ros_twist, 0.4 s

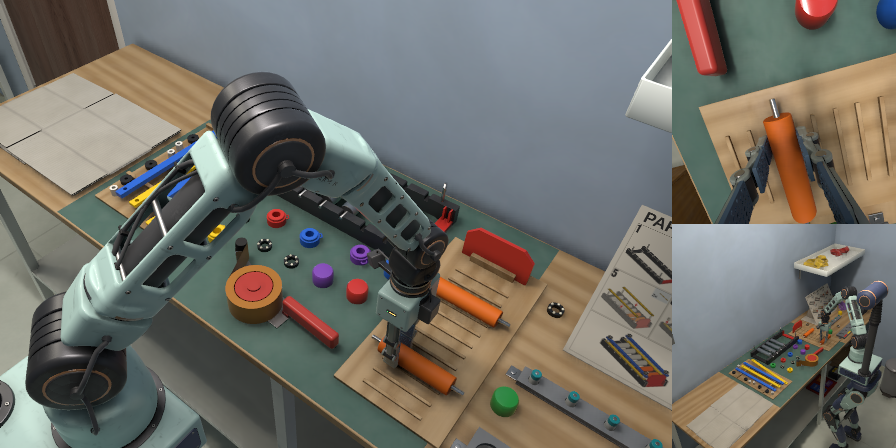R 444 -218 41, 0 0 -100, 100 0 0, 35. Base. Camera -99 -469 924, 57 42 -70, 61 -79 2

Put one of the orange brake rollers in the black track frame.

twist: {linear: {x: -0.001, y: 0.000, z: -0.001}, angular: {x: 0.00, y: 0.00, z: 0.00}}
gripper: {position: 0.000}
cmd_vel: {linear: {x: 0.000, y: 0.000}, angular: {z: 0.000}}
